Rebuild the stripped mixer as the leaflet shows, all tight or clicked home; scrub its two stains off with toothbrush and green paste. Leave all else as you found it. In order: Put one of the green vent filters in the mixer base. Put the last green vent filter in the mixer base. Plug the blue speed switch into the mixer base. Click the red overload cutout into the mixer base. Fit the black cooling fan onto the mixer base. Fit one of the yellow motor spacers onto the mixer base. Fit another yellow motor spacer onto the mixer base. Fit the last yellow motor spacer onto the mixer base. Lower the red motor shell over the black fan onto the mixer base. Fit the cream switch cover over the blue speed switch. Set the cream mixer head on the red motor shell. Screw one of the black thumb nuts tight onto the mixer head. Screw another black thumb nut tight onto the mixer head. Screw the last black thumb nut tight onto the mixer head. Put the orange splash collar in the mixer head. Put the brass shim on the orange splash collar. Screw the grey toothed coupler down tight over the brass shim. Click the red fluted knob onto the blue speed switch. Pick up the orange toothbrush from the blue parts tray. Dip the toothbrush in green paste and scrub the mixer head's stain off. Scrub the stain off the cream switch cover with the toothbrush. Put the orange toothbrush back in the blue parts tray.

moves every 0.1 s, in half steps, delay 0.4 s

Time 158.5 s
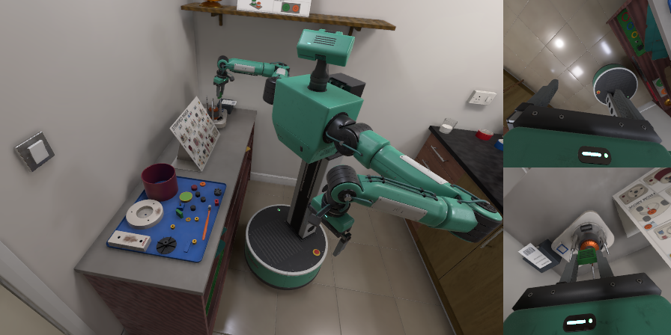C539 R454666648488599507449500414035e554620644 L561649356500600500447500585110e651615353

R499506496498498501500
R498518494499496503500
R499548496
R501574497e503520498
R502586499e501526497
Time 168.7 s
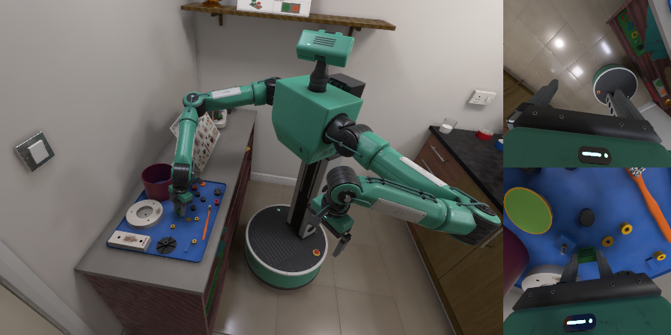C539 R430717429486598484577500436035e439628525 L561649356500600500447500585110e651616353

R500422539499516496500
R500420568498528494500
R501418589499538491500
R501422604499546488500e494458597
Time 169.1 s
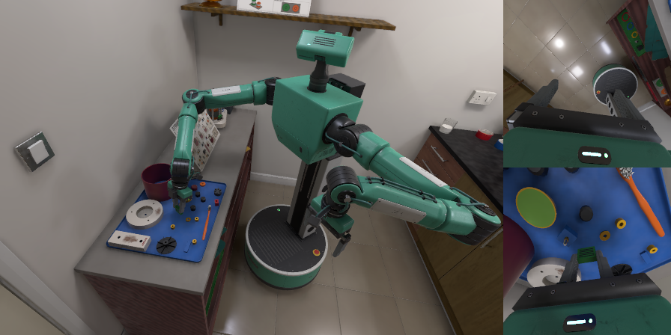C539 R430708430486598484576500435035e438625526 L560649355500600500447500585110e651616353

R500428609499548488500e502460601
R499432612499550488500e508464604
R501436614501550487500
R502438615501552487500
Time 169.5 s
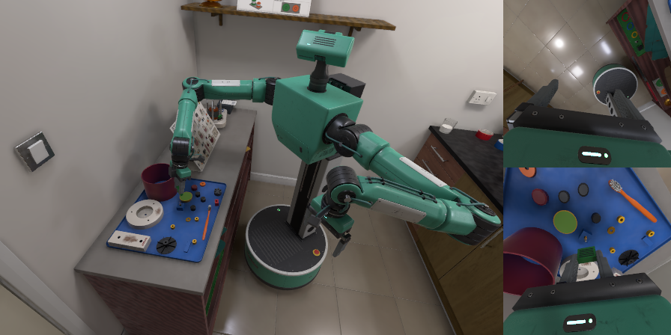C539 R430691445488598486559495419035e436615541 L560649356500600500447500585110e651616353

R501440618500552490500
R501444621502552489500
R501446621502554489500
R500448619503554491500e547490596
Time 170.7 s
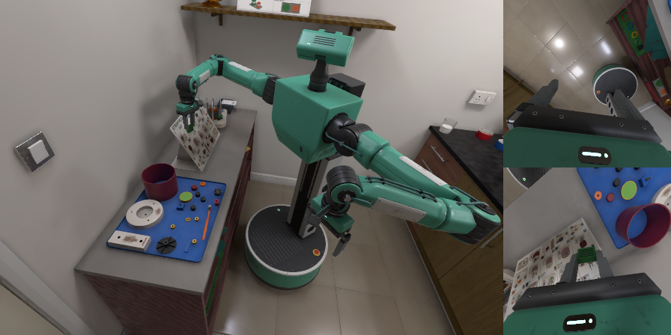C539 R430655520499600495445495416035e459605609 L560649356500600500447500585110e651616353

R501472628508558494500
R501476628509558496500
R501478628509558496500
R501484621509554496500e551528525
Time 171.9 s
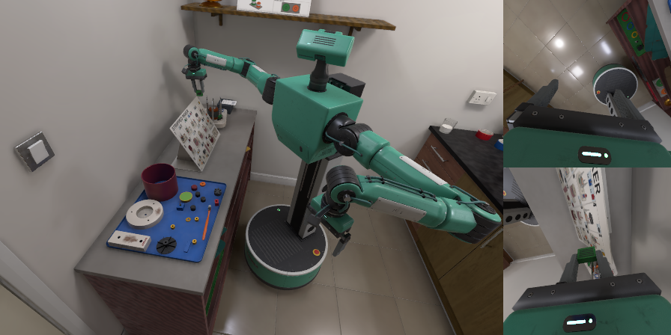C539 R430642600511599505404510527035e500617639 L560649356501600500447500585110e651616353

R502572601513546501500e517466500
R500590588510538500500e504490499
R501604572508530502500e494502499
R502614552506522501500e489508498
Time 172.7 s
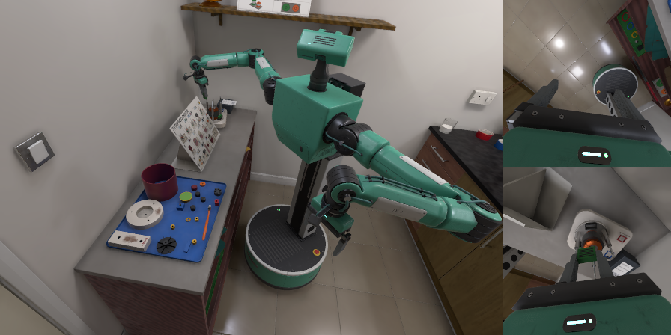C539 R430670644518598510444502583035e513601643 L560649356500600500447500585110e651615353

R502520499
hold
hold
hold
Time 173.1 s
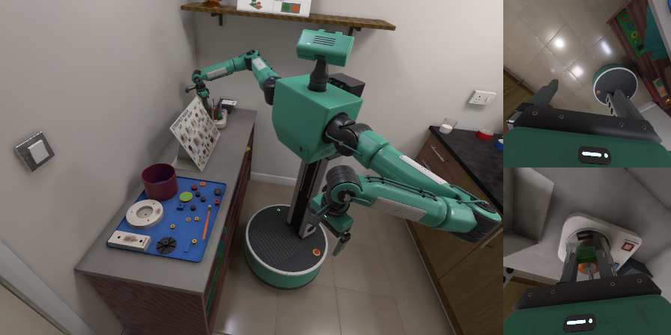C539 R430691648519598511449500586035e508604642 L560649356501600500447500585110e651615353

hold
R502498499
R504498495
hold
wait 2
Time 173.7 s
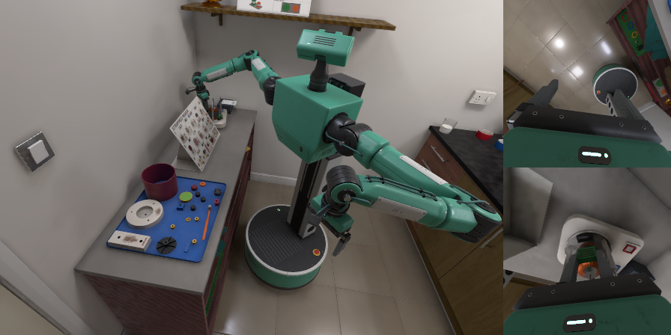C539 R430692648518598510449500586035e507604642 L560649356501600500447500585110e651615353

R503502501
R502510499501500502500
R500530500
R500544500
R503536501
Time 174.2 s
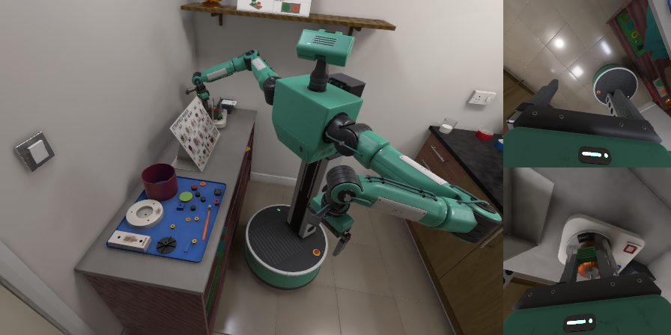C539 R430692647518598511449500586035e507604642 L560649356501600500447500585110e651615353

R503518501
R503504501
hold
hold
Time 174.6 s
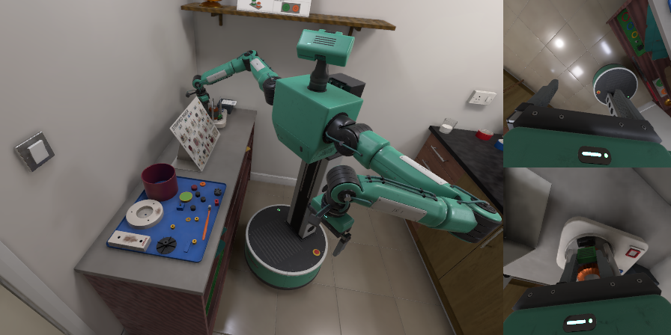C539 R430698647518598511449500586035e505605641 L561649356500600500447500585110e651615353

R502498499
R502500499498500501500
R502504499
R503506501
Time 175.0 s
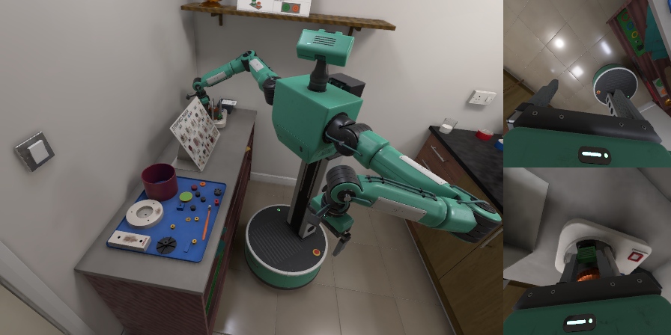C539 R430701647518598511449499586035e504605641 L561649356500600500447500585110e651615353

R502508499
R500508500
R500508500
R503508501
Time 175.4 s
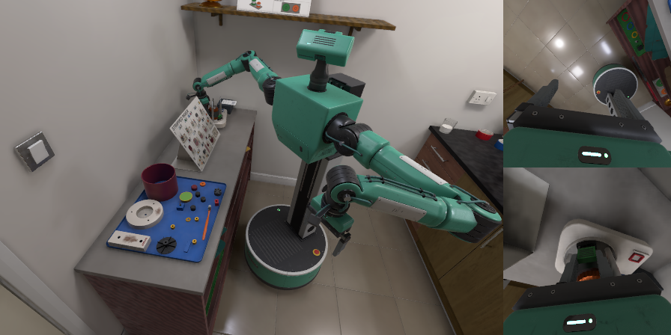C539 R430702647517598510449500586035e504605641 L560649356501600500447500585110e651615353

R502510499
R502510499
R502508499
R500508500499500503500
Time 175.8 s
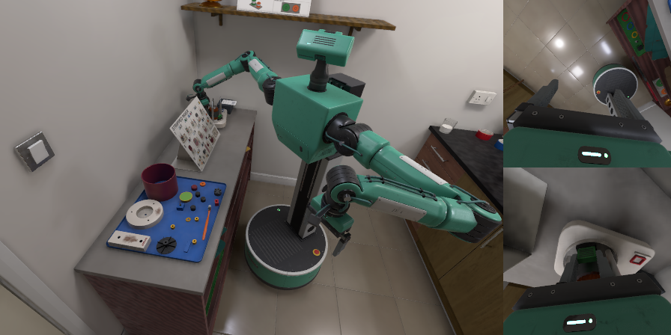C539 R430704647517598511449500586035e503605640 L560649356501600500447500585110e651615353

R500508500
R502508499
hold
R502504499
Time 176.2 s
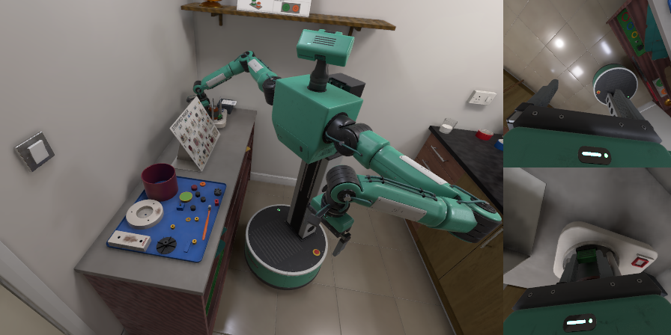C539 R430706647517598511449500586035e502606640 L560649356501600500447500585110e651615353

hold
hold
R501500502500500500500
hold
hold
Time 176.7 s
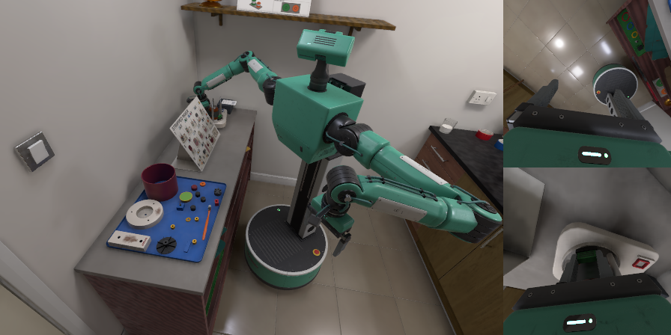C539 R430707647517598511449499586035e501606640 L561649356500600500447500585110e651615353

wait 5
R503498501500500500510
hold
hold
hold
R503496501
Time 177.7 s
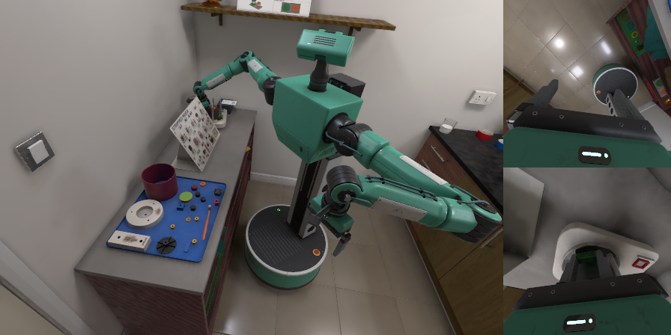C539 R430707647517598511449500586035e501606640 L561649356501600500447500585110e651615353

R502476499
R502448499
R502414499
R502388499e541482510
R502376499e541490510
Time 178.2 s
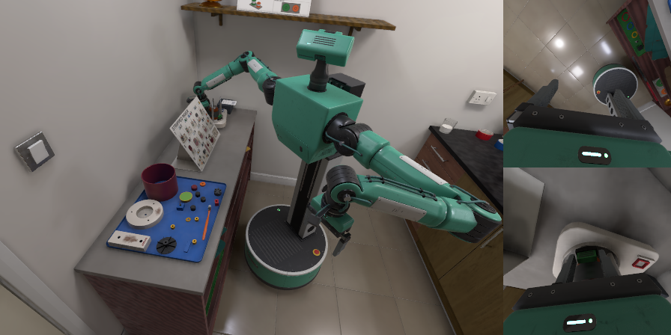C539 R430707647517598511449500586045e501606640 L560649356501600500447500585110e651615353

R503372498500498500500
R501376480497488499500
R502382457494476499500
R503398430493460497500e506498501
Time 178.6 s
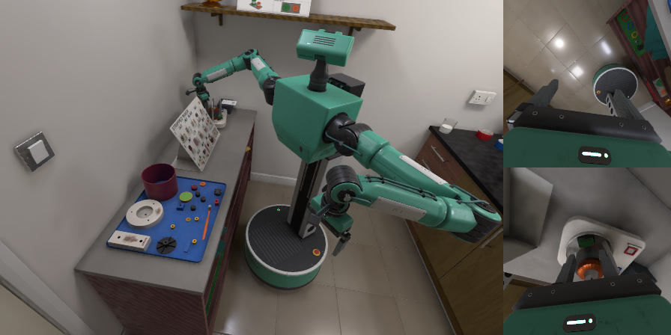C539 R430690647517598511449500586045e508602642 L560649356501600500447500585110e651615353

R501416407489446495500e492504498
R500436391488438494500e481508496
R500452381487434495500e473494492
R500464376488430496500
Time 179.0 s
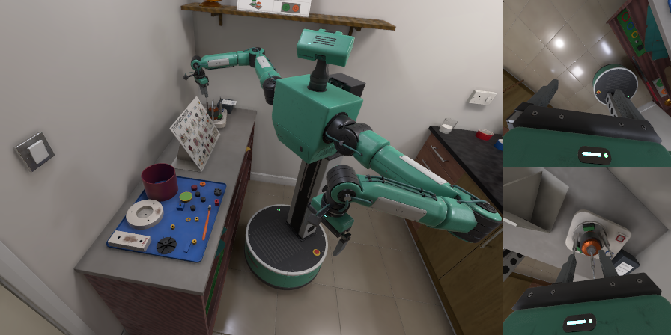C539 R430664643516598510441501581045e514599643 L561649356501600500447500585110e651615353

R503474374488428496500
R502482372488426496500
R502490372487426495500
R500496374488428496500
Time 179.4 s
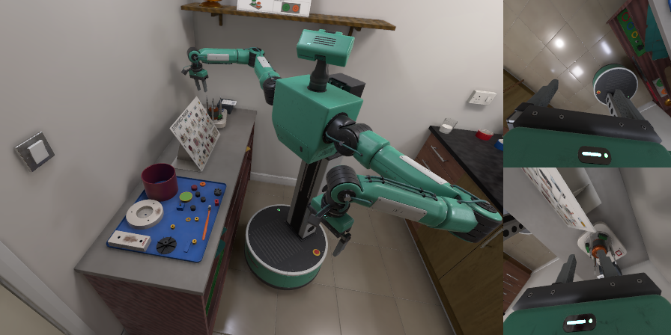C539 R430649620514599509412508548045e511600642 L560649356501600500447500585110e651615353

R500500374488428496500
R502504372488426496500
R502508372489428498500
R500512374490428500500
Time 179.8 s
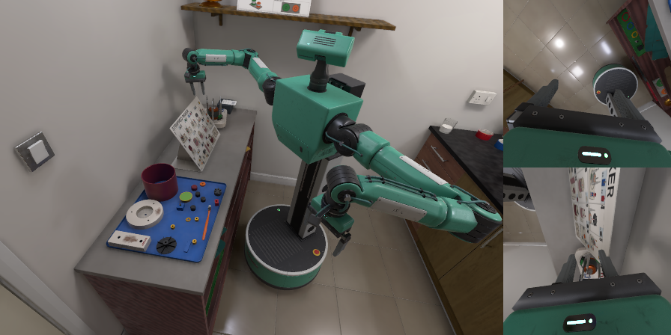C539 R430645592512599508401513493045e500603639 L561649356501600500447500585110e651615353

R501516375492428498500e411538438
R501518375492428498500e414532431
R501522375492428498500
R500524376492428498500
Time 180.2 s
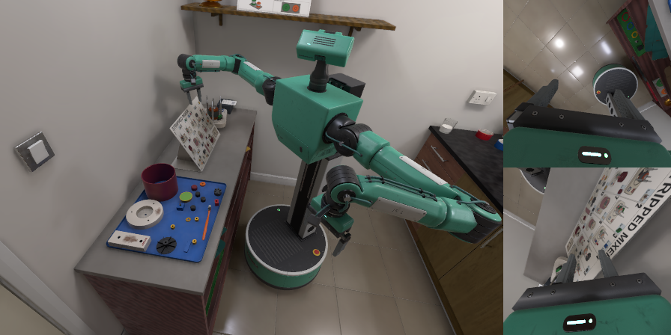C539 R429646564510599506420512441045e483610631 L560649356501600500447500585110e651616353

R501528378492428498500
R501532378492430498500
R500536381493430500500e443524406
R500540381493430500500e450520406
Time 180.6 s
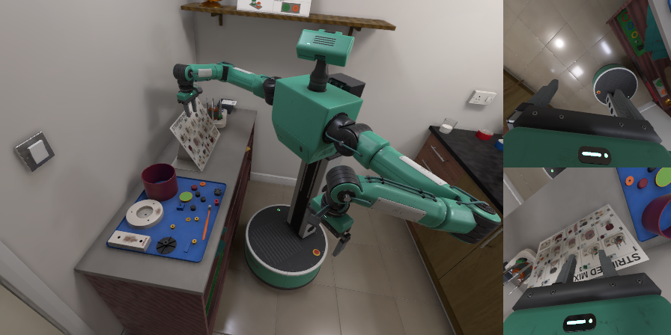C539 R429650537508600506463508408045e464618615 L560649356501600500447500585110e651616353

R500540381494432502500e455522400
R502546382494432502500
R499550386494432502500
R499556389494434502500
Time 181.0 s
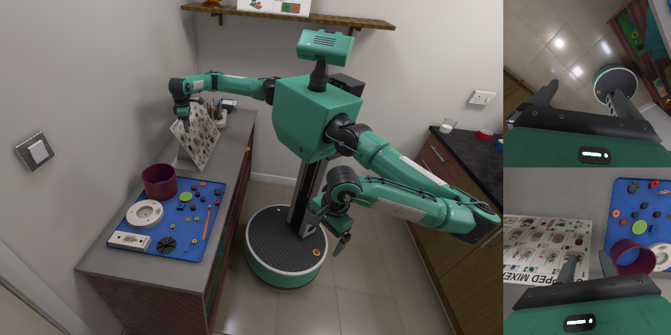C539 R429657509506600504516503401045e449625595 L560649356501600500447500585110e651616353

R500560391494436502500
R499566396496440501500
R500572401497442502500
R500582408495444503500
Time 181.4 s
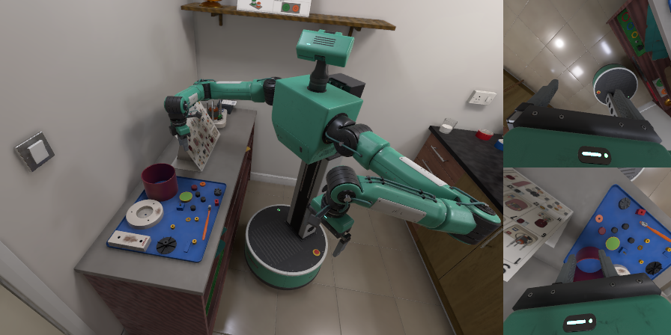C539 R429667483504600503564500423045e441630572 L560649356501600500447500585110e651616353

R498592416497448502500
R498600431497458502500
R497602446497468502500
R497594468497480502500
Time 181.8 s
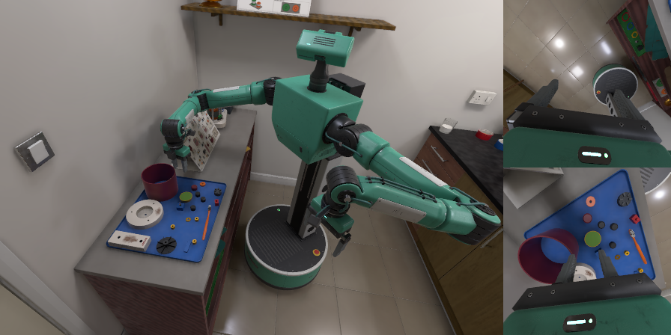C539 R429682459502600502592499460045e439636551 L560649355501600500447500585110e651616353

R498574487498490501500
R498546501
R499516503
hold
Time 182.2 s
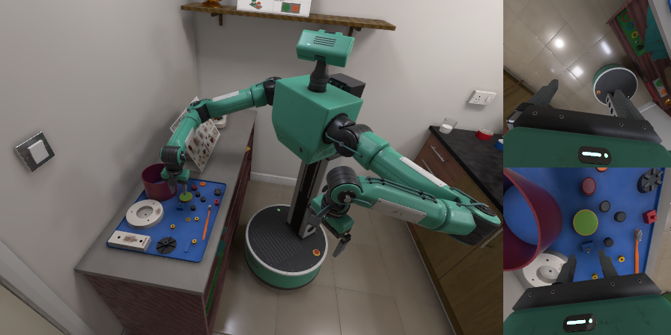C539 R429703443500600501600500493045e441645535 L560649355500600500447500585110e651616353

hold
hold
hold
R499498506
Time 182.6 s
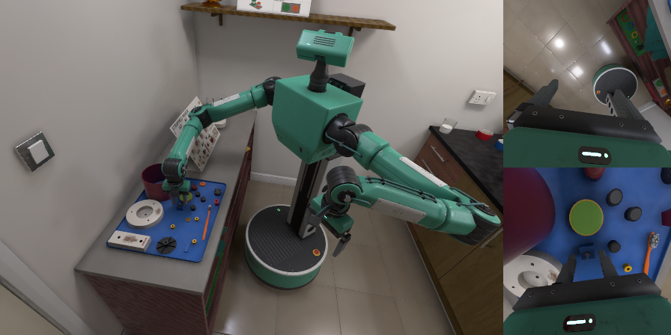C539 R429714441500600501600500497045e443649533 L560649356500600500447500585110e651616353

hold
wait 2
R502516503500502500496
R504530502
R504530502499502498500
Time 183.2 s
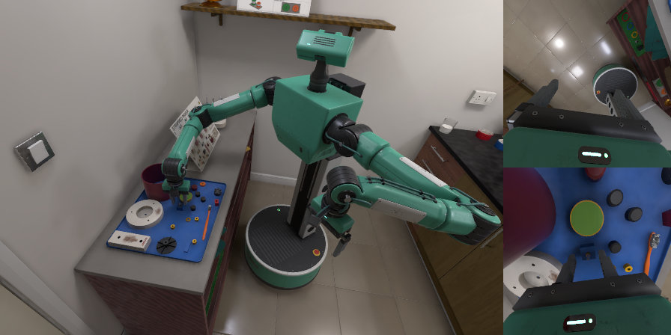C539 R428714441500600501600500497045e443649533 L560649355500600500447500585110e651616353

R501518502
hold
hold
hold
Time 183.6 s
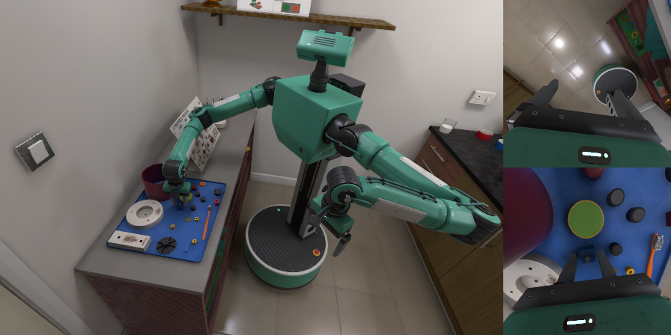C539 R429717441500600501600500496041e444651533 L561649355500600500447500585110e651616353

R501498504498500501460
hold
R501500502500500500500
hold
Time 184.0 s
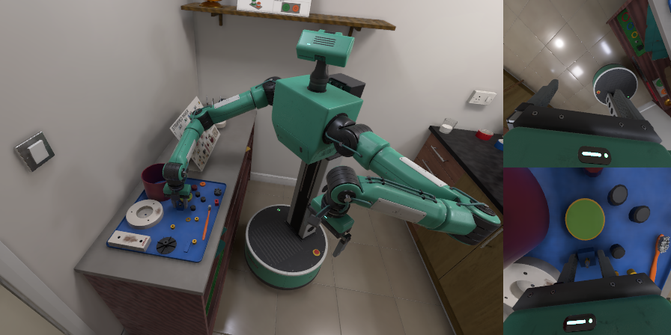C539 R429720441500600500600500496041e444652532 L561649355500600500447500585110e651616353

hold
hold
R501482504
R501452509
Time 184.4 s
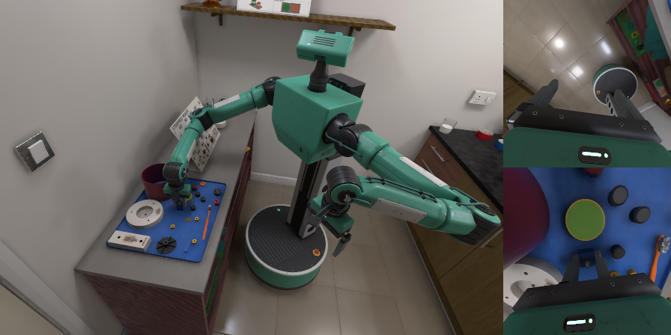C539 R429720441500600500600500496029e444652533 L561649356500600500447500585110e651616353

R501420523500504500500
R503398544500508500500
R507394566500512500500
R509402584500514500500
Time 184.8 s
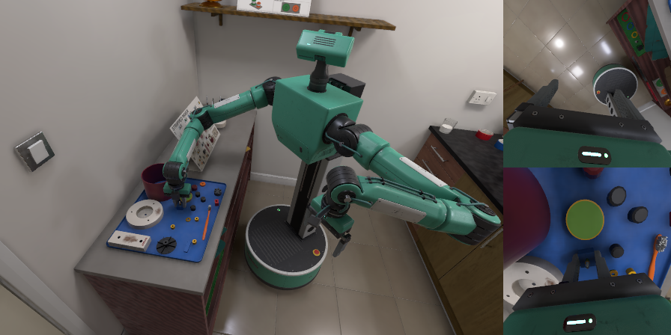C539 R429717441500600500600500495029e444651533 L560650355500600500447500585110e651616353

R509414598502516499500
R510424610502518499500
R512434616502520499500
R512442620500522500500
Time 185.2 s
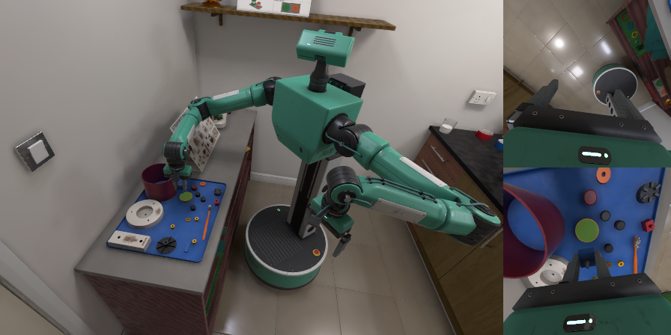C539 R430697452499600500599501489029e440643543 L561649356500600500447500585110e651617353

R512450623500522500500
R511456626502522499500
R512460627502522499500
R514464629502522499500
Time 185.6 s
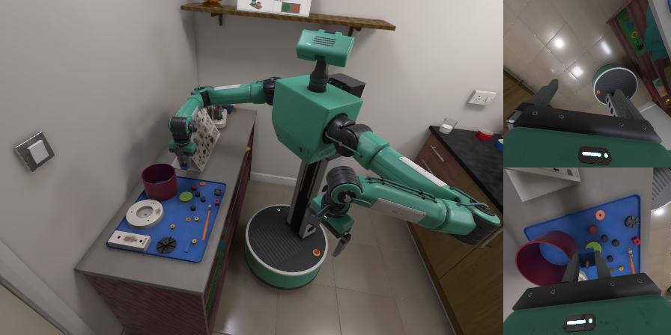C539 R432681475499600500597501475029e440636565 L560649356500600500447500585110e651617353

R514468629502524499500
R514472629502524499500
R514476629500524500500
R514476629500522500500
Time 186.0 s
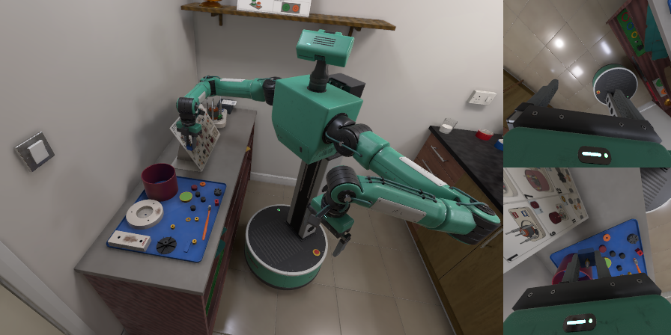C539 R435672502499600500591501460029e447629590 L560649356500600500447500585110e651616353

R515480628502522499500
R514482629502524499500
R514484629500524500500
R515486628500522500500e616452559
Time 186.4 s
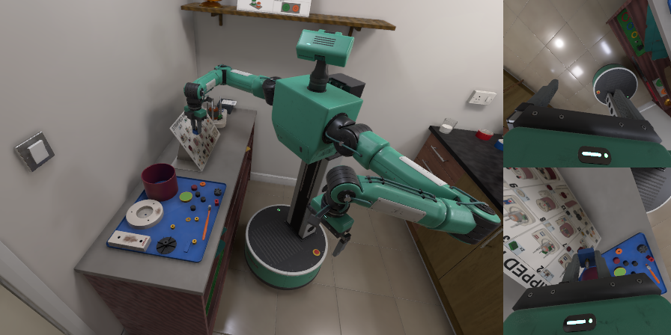C539 R437666529499600500583501444029e464620615 L560649356500600500447500585110e651616353

R514488626500522500500
R512490627500524500500
R514492629502522499500
R514494629500522500500
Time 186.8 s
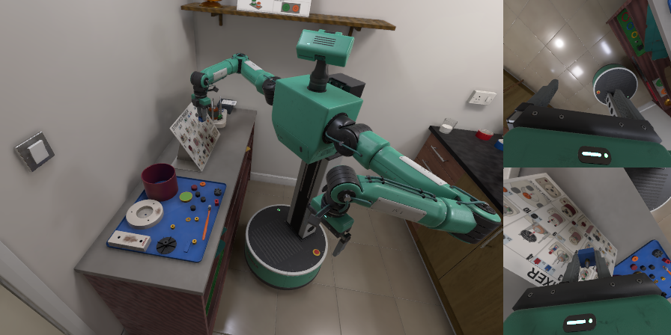C539 R440663558499600500572500430029e489608634 L560649356500600500447500585110e651616353

R514496629501524502500e590478511
R515498628501524502500e582484507
R512498627500522500500e567486502
R514500629500522500500e556490500
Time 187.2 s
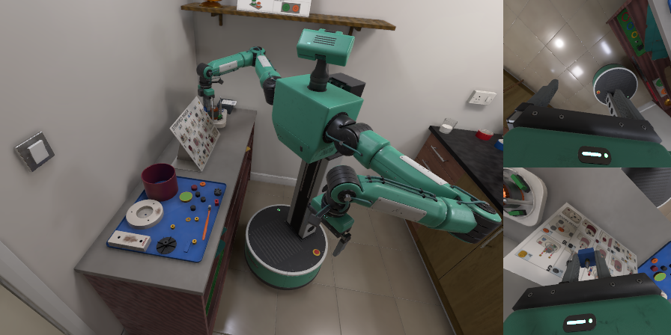C539 R443661586500600500559500419029e513599643 L561649356500600500447500585110e651616353

R514504629502524499500e546494500
R514506629503524501500e538496498
R514508629501522502500e526502499
R512510627500522500500e517504500
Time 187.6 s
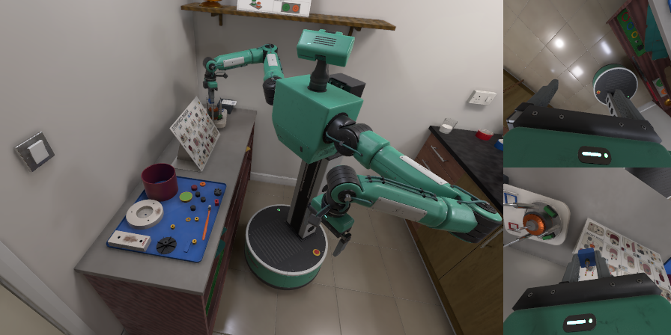C539 R445661614499600499544500410029e532594644 L561649356500600500447500585110e651615353

R512514627500522500500e506506501
R512520627503524501500e497512502
R512524623503522501500
R511530619501520502500
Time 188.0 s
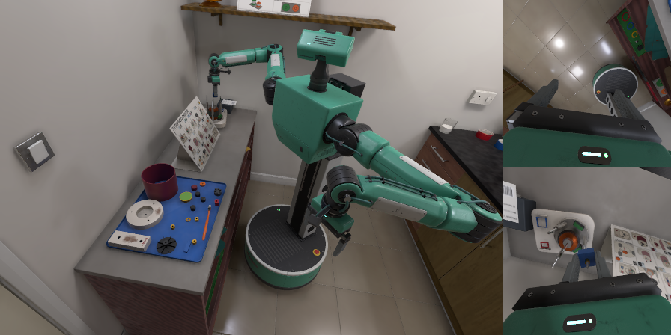C539 R448663642499600499527500404029e540594644 L561649356500600500447500585110e651615353

R509538601501518502500
R507546573500514500500
R504558541502508499500e476528504
R500574514e485532503
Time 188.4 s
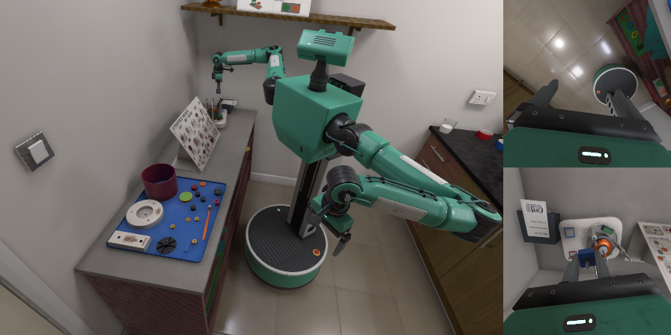C539 R451667667500600500512500401029e540596645 L561649356500600500447500585110e651615353

R498590501e482534502
R501608497e475538503
R501604497e474536501
R502584499e478532500
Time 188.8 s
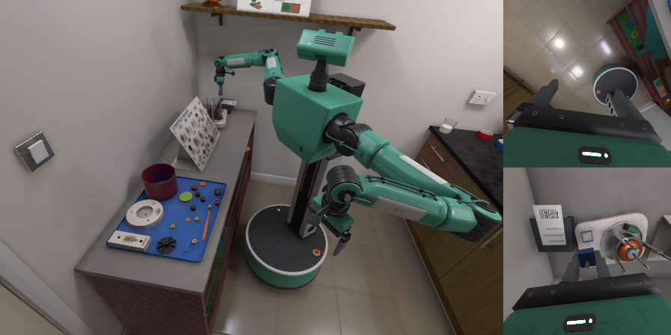C539 R452680684500600500501500400029e535601645 L561649356500600500447500585110e651615353

R502554499
R502520499
hold
hold
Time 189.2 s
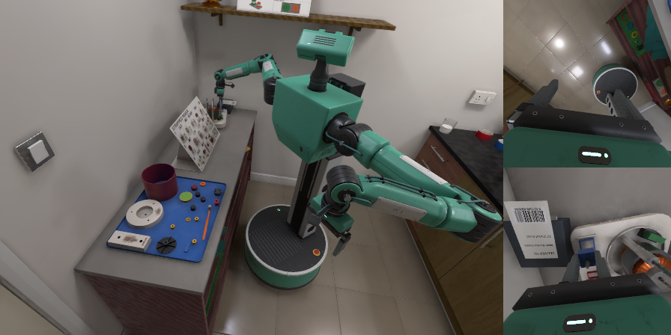C539 R452702684500600500502500400029e530609646 L560649356501600500447500585110e651615353

R502496499498500501500
hold
hold
R503498501
